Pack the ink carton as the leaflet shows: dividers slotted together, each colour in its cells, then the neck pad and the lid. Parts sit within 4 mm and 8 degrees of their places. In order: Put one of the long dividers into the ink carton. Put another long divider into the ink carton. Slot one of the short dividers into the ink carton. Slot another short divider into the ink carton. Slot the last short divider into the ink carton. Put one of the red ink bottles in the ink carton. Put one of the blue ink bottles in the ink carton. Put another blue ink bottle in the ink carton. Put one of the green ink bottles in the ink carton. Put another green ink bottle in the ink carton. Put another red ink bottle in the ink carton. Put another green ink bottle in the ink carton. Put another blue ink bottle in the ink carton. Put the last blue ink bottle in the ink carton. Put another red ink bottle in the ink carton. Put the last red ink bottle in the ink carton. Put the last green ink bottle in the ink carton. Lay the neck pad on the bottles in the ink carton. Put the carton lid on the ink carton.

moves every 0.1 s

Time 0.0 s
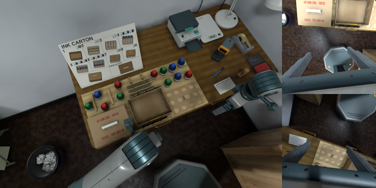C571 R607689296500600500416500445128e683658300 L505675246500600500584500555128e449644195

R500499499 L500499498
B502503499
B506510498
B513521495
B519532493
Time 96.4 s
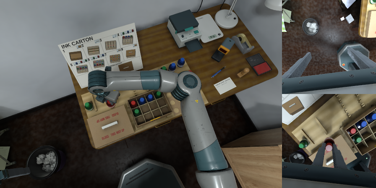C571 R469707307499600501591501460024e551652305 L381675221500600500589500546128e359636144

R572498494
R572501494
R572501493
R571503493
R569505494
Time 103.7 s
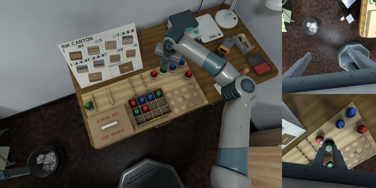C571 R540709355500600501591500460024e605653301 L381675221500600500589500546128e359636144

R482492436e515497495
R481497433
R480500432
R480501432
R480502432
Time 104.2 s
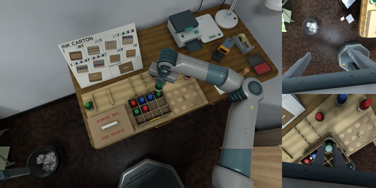C571 R532708330500600501592501460024e611653299 L382675221500600500589500546128e359636144

R481503434
R484503444
R488503457
R493502474
hold
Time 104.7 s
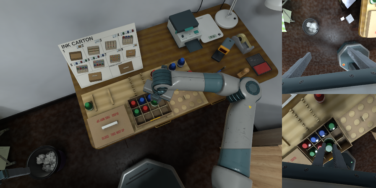C571 R526709309500600501591500460024e609654300 L381675221500600500589500546128e359636144

hold
R500500498
hold
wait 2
R501504500
R500510500
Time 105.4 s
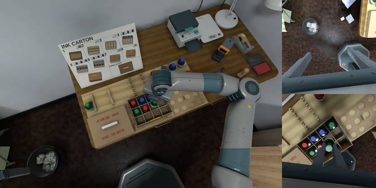C571 R525710308500600500592500460024e609655300 L381675221500600500589500546128e359636144

R500520500
R500527500
R501534499
R501537499e500514499
R501533499e499512499
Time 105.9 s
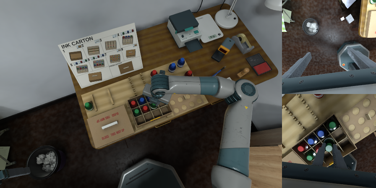C571 R525721308500600500592500460024e610660299 L381675221500600500589500546128e359636144

R501527500
R501518499
R501513499500500500514
R501507499500500500504
hold
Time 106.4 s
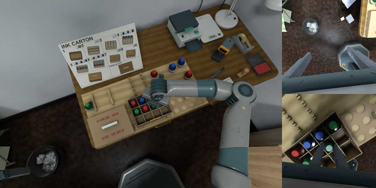C571 R525730308500600500592500460028e610663299 L382675221500600500589500546128e359636144

hold
hold
hold
R501486500
R502474502500500500505
R508468515
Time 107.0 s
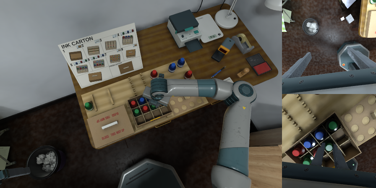C571 R526727308500600500592500460031e610662299 L381675221500600500589500546128e359636144

R515472529
R524483544
R528491553
R531497557
R532498559501500500504
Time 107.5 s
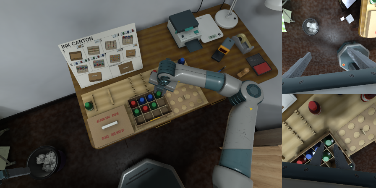C571 R533720323500600499592500460033e614659297 L381675221500600500589500546128e359636144

R532498559
R532498560
R532498560501500500503
R532499559501500500504e489496505
R531501558e484496507
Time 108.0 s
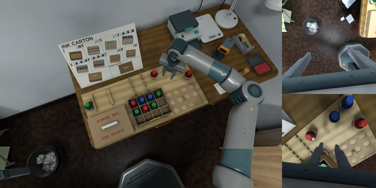C571 R548719351500600499592500460041e614658298 L382675221500600500589500546128e359636144

R530502556e480497508
R525503548e479498508
R519503537
R512503522
hold
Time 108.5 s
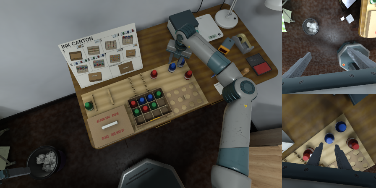C571 R558721370499600499592500460041e607657301 L382675221500600500589500546128e359636144

hold
hold
R500499499
hold
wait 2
R499499499
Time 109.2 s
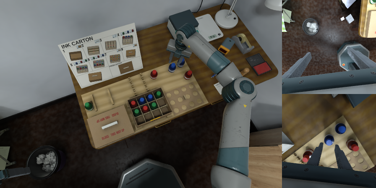C571 R558721371500600500592500460041e606657301 L382675221500600500589500546128e359636144

hold
hold
hold
R500505499
R500512498
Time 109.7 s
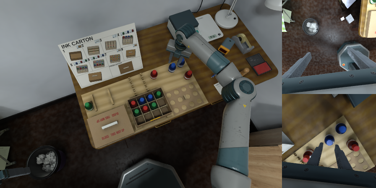C571 R558721371500600500592500460041e606657301 L382675221500600500589500546128e359636144

R501519498
R501522499
R501520499
R500516499
R500509499
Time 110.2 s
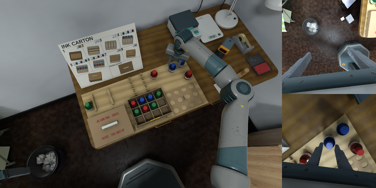C571 R558731371500600500592500460041e606661300 L382675221500600500589500546128e359636144

hold
hold
R500499499501500500460
hold
hold
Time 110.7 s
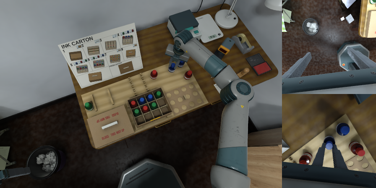C571 R558731371500600500592500460024e606661300 L382675221500600500589500546128e359636144

hold
R501497499
R501485499
R500471498
R498456495500500500500
R497449489
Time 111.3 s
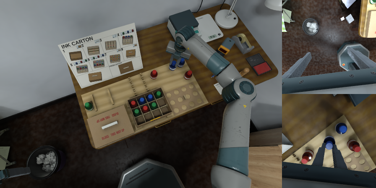C571 R558722370500600501591500460024e607658300 L382675221500600500589500546128e359636144

R493450478
R489456466
R484469452
R481482441
R478493434
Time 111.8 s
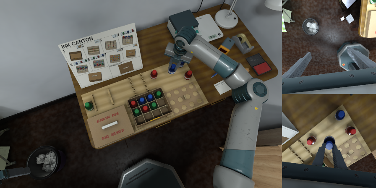C571 R552707353500600502592500460024e614652298 L382675221500600500589500546128e359636144

R477498432
R477500432
R477500432e507499497
R478502432
R478503434
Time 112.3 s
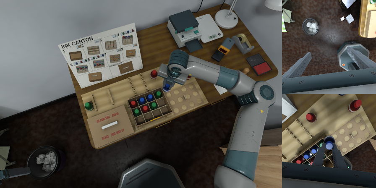C571 R542708325500600502592500460024e620653295 L382675221500600500589500546128e359636144

R481503443
R485504456
R491503473
hold
hold
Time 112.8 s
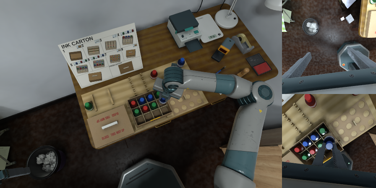C571 R537709311500600500592500460024e620653295 L381675221500600500589500546128e359636144

hold
hold
R501504499
R501510499
R501520499
R500528499
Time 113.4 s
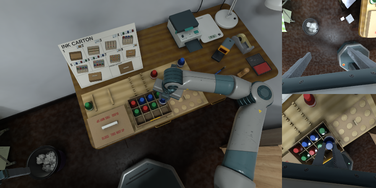C571 R537712311500600500592500460024e620655295 L382675221500600500589500546128e359636144

R500535500
R500537500
R501533500500500500500
R501527499
R501519499
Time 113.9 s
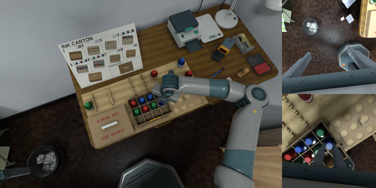C571 R537727311500600500592500460024e620661294 L382675221500600500589500546128e359636144

R500513499500500500515
R500507499500500500504
hold
hold
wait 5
R502499499
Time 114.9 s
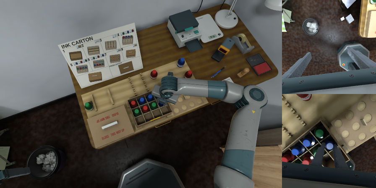C571 R537731311500600500592499460028e620663294 L382675221500600500589500546128e359636144

hold
hold
hold
R501487502
R504476507500500500505
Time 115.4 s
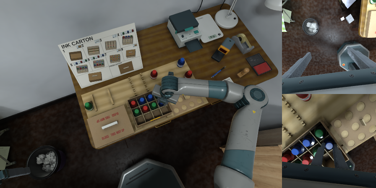C571 R537729312500600500592500460028e620663294 L382675221500600500589500546128e359636144

R510469519e505485499
R517472530e506486498
R526479545e507488497
R533486555e507491497
R532496557
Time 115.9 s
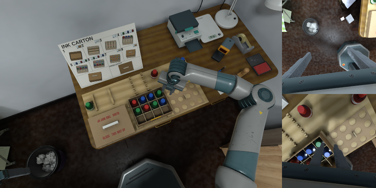C571 R546720327500600499591500460033e623658293 L382675221500600500589500546128e359636144

R531498558501500500503
R530499558
R530498557
R530499557
R531499558501500499504
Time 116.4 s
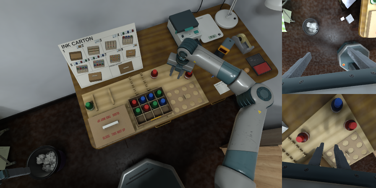C571 R558720352500600499591500460040e621657294 L382675221500600500589500546128e359636144

R531499558
R530499558
R530500557502500500500
R528502555
R524504546
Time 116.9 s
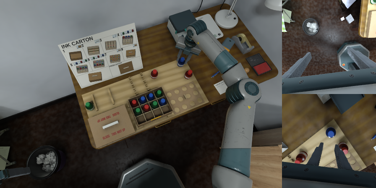C571 R570720374499600498591500459040e610656299 L382675221500600500589500546128e359636144

R518504535
R511503520
hold
hold
R500499500
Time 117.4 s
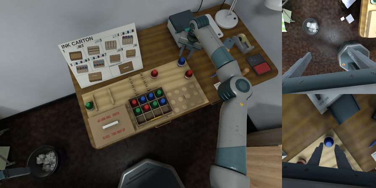C571 R575721383500600500591500460040e602656302 L382675221500600500589500546128e359636144

R500499500
hold
hold
R501505501
R501511502
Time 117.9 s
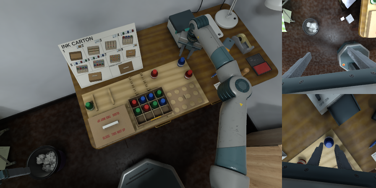C571 R575722383500600500591500460040e602656302 L382675221500600500589500546128e359636144

R501519502
R500522500
R501521499
R501516499
R501509499
